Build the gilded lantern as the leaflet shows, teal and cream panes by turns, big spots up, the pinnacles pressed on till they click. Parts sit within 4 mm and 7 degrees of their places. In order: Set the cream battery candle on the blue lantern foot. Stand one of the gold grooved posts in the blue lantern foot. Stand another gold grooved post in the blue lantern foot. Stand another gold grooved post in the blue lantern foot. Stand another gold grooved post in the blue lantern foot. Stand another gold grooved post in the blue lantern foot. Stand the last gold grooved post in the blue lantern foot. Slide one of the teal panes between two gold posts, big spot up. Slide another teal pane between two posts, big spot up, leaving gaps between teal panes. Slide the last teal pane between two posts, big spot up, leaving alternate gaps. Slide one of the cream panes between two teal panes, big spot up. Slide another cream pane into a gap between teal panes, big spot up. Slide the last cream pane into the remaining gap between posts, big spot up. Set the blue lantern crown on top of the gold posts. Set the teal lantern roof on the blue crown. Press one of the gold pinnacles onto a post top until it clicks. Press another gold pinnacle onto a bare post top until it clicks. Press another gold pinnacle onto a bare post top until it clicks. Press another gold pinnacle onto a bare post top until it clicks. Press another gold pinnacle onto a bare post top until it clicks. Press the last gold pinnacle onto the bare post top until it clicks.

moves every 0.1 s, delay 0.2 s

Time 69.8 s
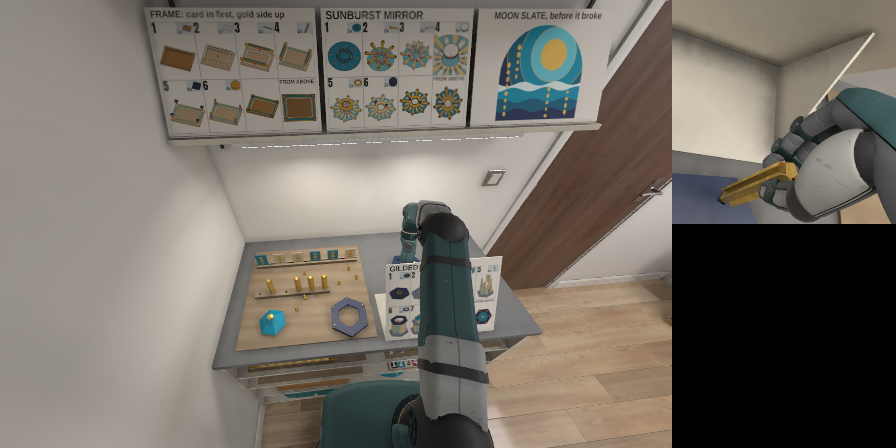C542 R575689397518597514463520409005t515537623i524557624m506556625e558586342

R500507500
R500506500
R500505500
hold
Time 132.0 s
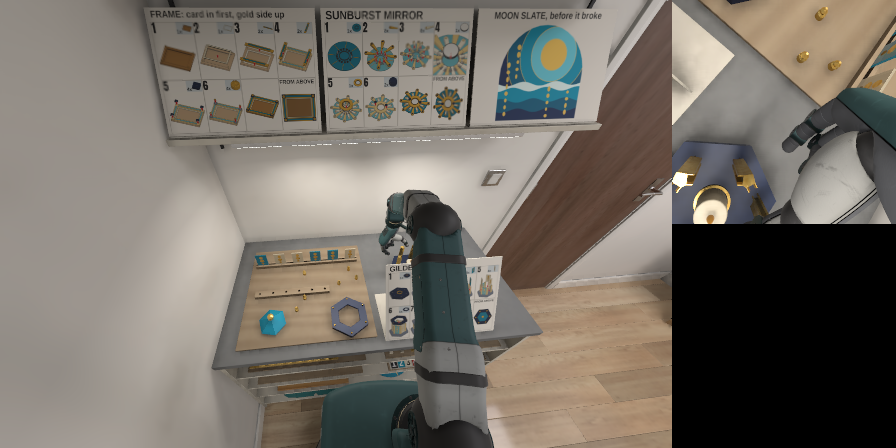C542 R562679413560580501420560503042t515507624i515584625m506543574e548576338

R465500507509519502500t500511500i500488500
R465500507509519504500t500509500i500488500
R465501507510519505500t500509500i500490500
R465501506510519506500t500509500i500494500
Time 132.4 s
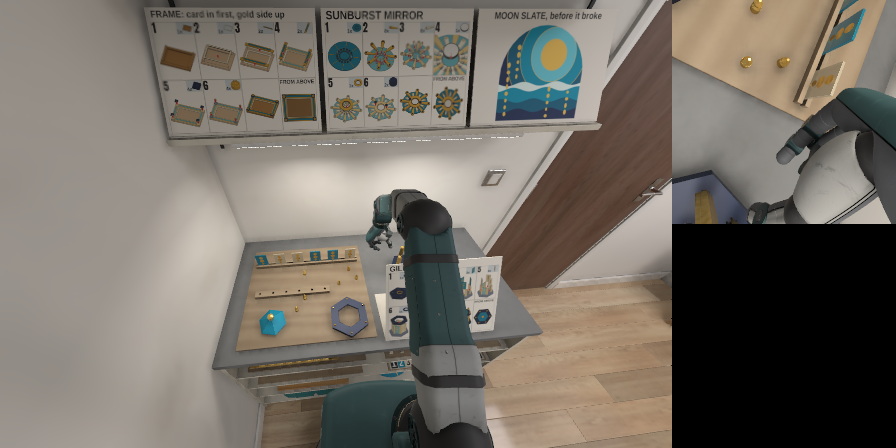C542 R548680416557582496423555533022t515520624i515570625m506543574e542573337

R466500507509519507500t500501500
R466501506509518507500t500505499i501492498m500500498
R466501507509518508500t500501500i500498500m499500500
R465501506508518510500t501506499i501495499m500500499
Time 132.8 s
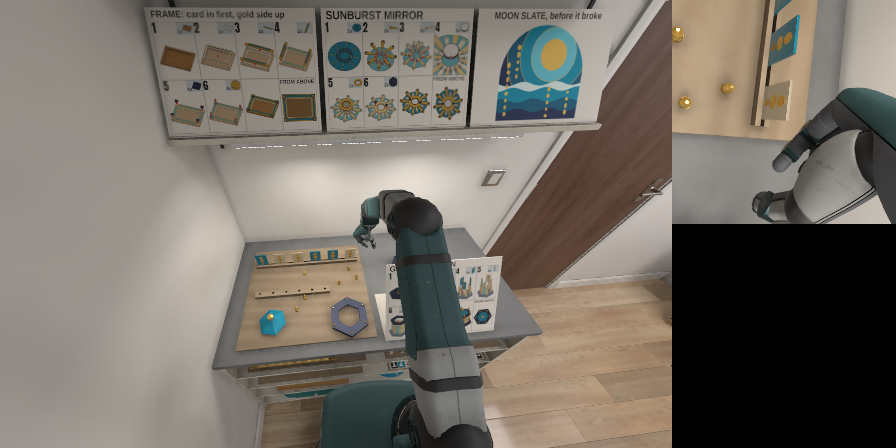C542 R531680419546588492433541562010t515527624i516561625m506543573e537571335

R465501506508519511500t500502500i500503501m500500501
R466502506508518512500t500503499i500498499
R467503506508518512500t499500501i499503501
R467503506508517513500
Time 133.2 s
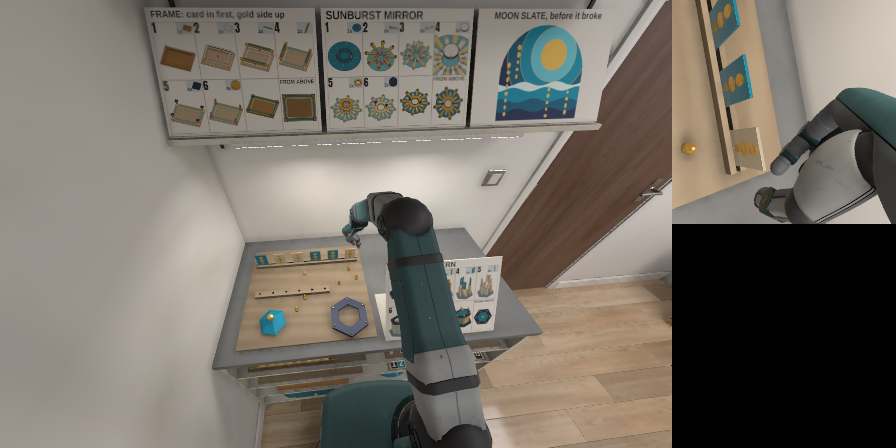C542 R517681422530595493448523582007t515531624i516561625m506543574e532571334

R466503505507517514500
R468502505506516514500i500501500
R472502504505514513500
R479502503504510510500
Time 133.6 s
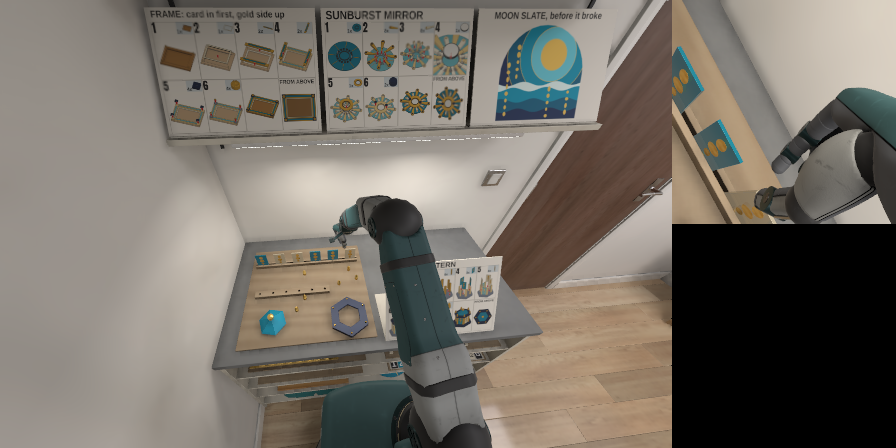C542 R504682424512599496464508593008t515530625i515563626m506543574e527571334

R486502502503506507500
R492501501502504504500
hold
hold
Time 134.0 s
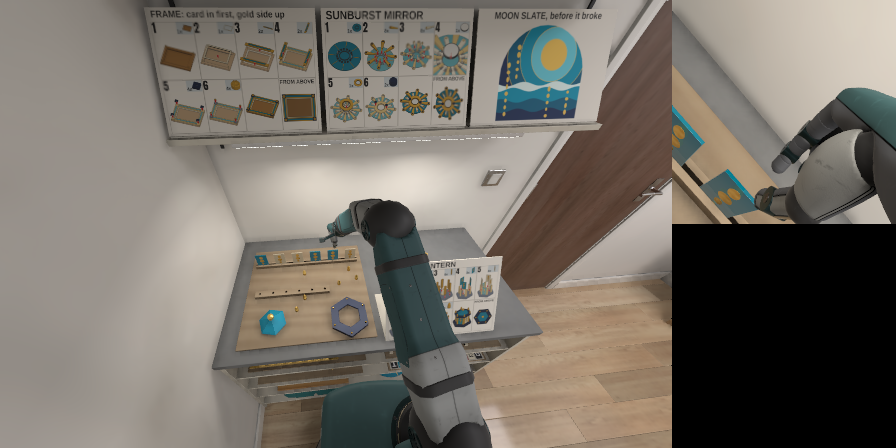C542 R497683425500600500474500597009t515530625i515563626m506543574e525572334

hold
R500504500
R500509501
R500516500
R500522500
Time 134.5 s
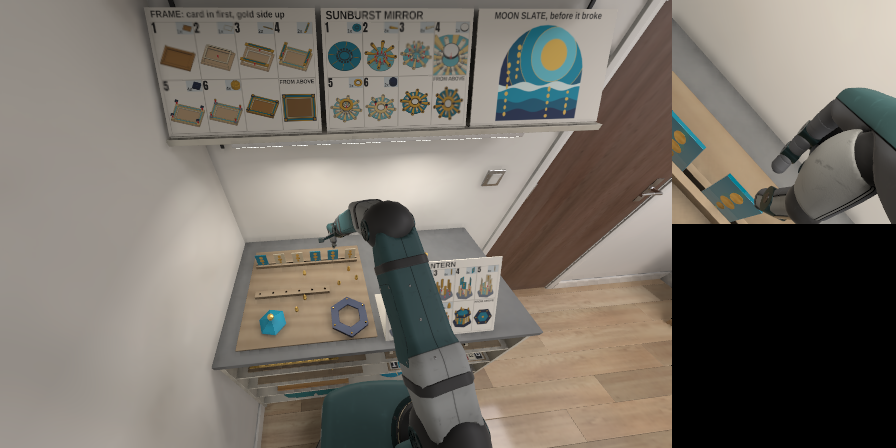C542 R497685425500600500475500597009t515530625i515563625m506543574e525573335

R500524499
R500522500t500506500i500495500
R500516500500500500500
R500510500t500503500i500498500
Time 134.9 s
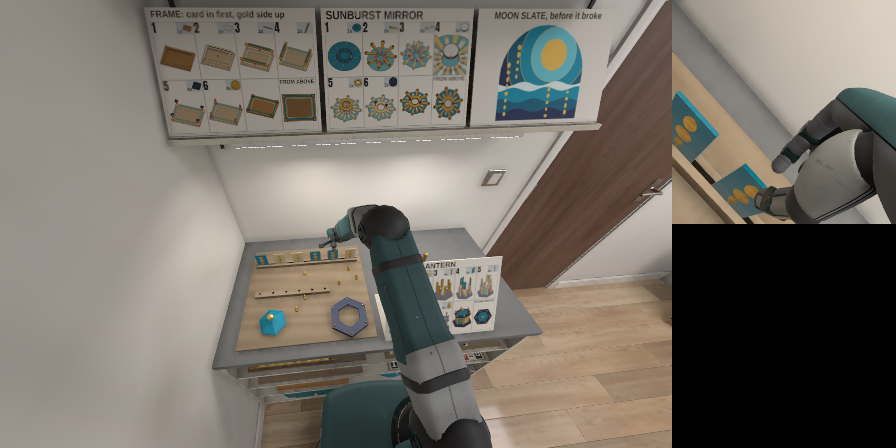C542 R497693425500600500475500597008t515530625i515563626m506543574e524579338

R500504500t501506498i501495498m500500499
Rt500501500i500498500m500501500
Rt500501500m500500501
Rt500503500i500498501m500500501
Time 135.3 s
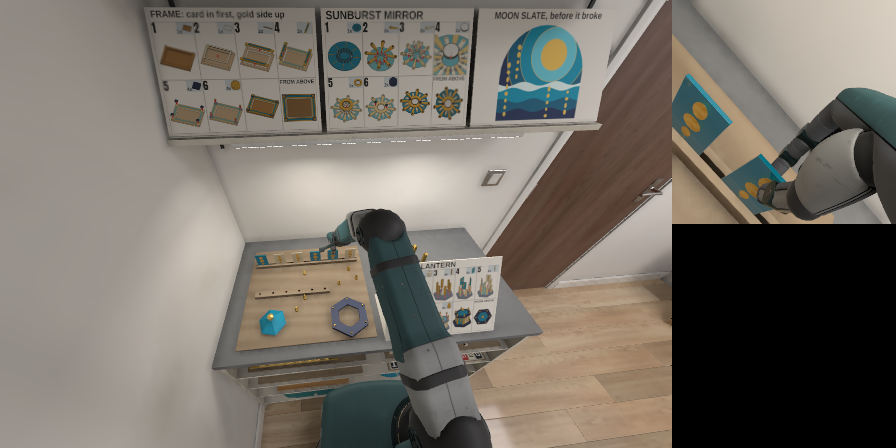C542 R497697425500600500475500597000t515537624i516557625m506544574e524581339

Rt500505500i501495500
Rt500505500i501494500
Rt500501499i500497499
Rt501504498i501494498m500500498
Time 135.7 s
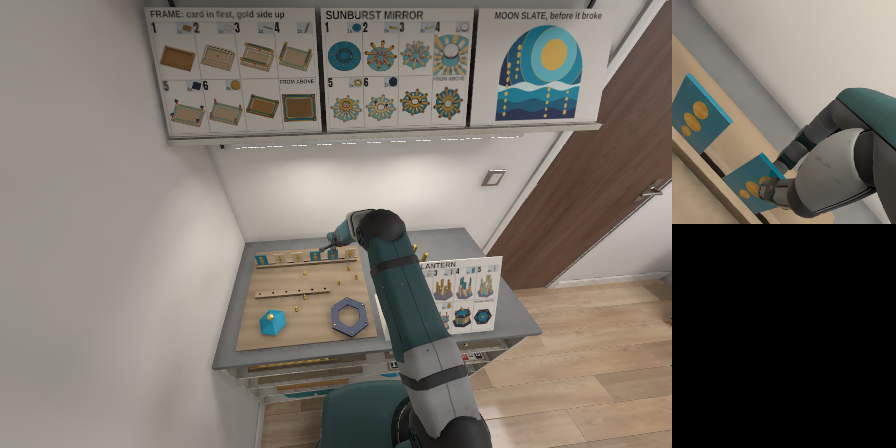C542 R497697425500600500475500597000t515539625i516556626m506544575e524581339

Rt501505498i501494497m500500497
Ri501498498m500500497
Rt500507498i500499499m500500497
Ri500499499m500500497
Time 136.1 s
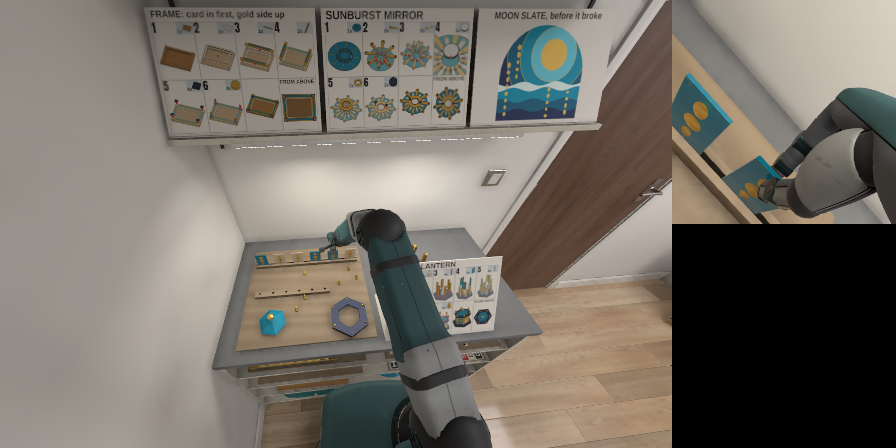C542 R497697425500600500475500597000t516537625i517552626m506544573e524581338

Ri500499499m500500497
hold
R500498500i500499499m500500497
R500495500
R500489500
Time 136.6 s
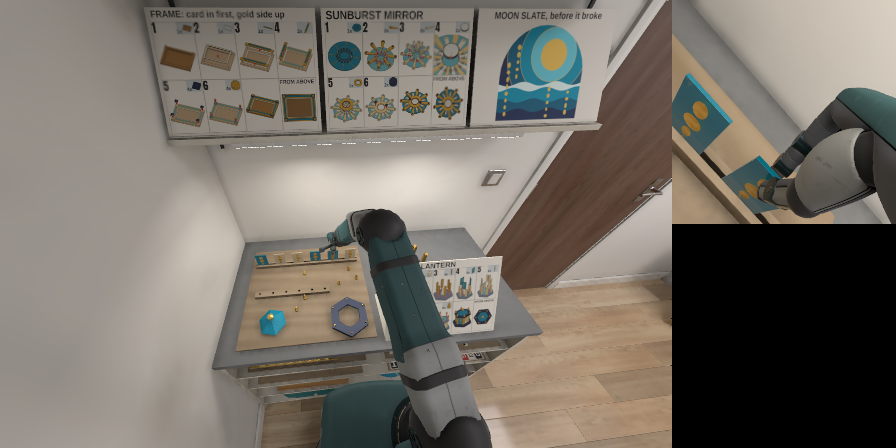C542 R497696425500600500475500597000t516537625i517552626m506544568e524581338

R500481499
R503472499
R507463499499500499500
R515459498498500498500
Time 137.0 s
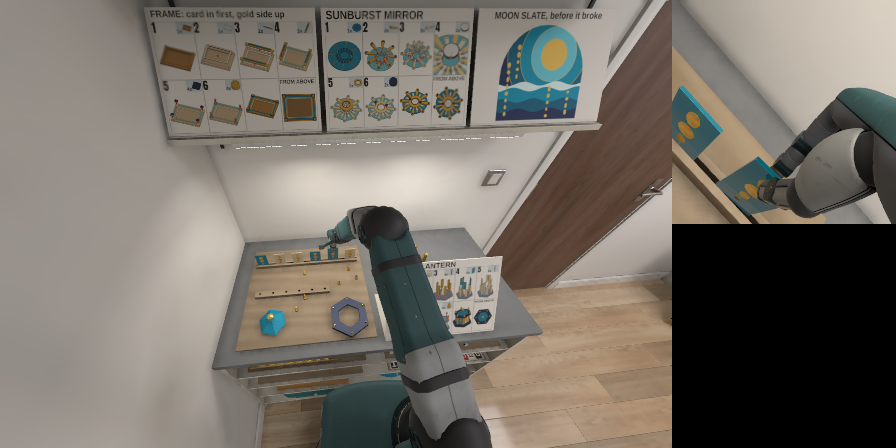C542 R497689425500600500475500597000t515537625i517552626m506544567e525576336

R524457496497501497500
R536463493496502496500
R547472491495502495500
R555482490494503495500
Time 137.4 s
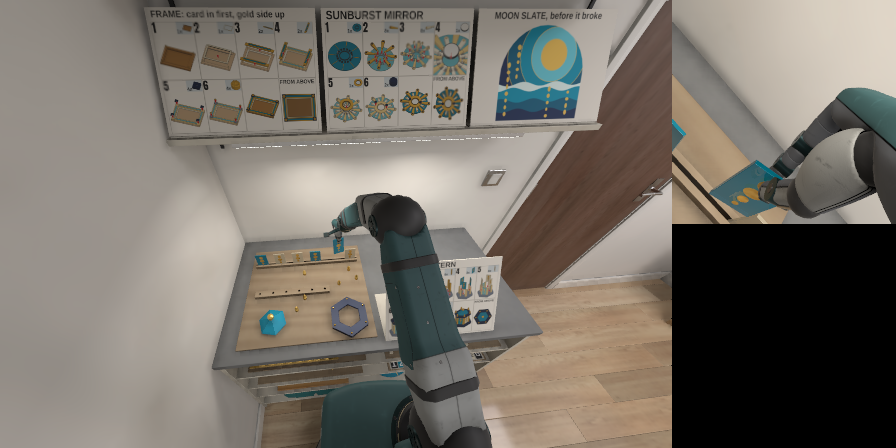C542 R507672423504600497476504597000t515537625i517552626m506544567e530564329

R561490490493503495500
R564494489493503495500
R565495489493503495500
R566496489492504496500
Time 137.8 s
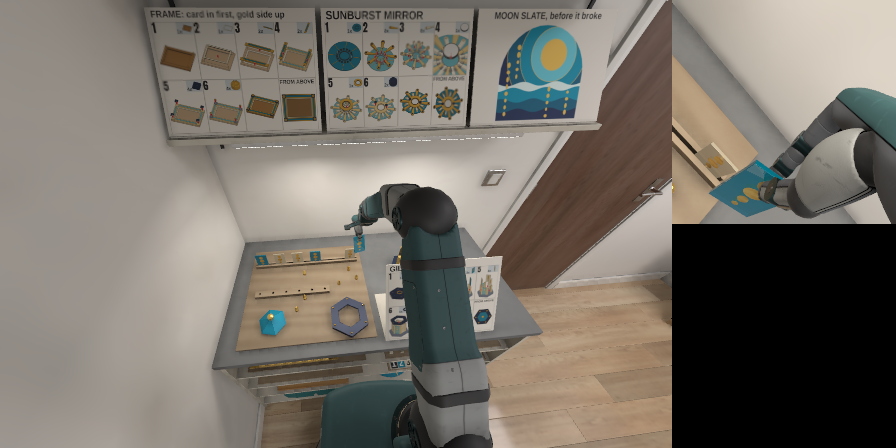C542 R531667418511599488481514597000t515537625i517552626m506544567e539559326

R566496489492504496500t502507498i500500499
R566498489492503497500
R566500489492503497500
R562503489493503498500
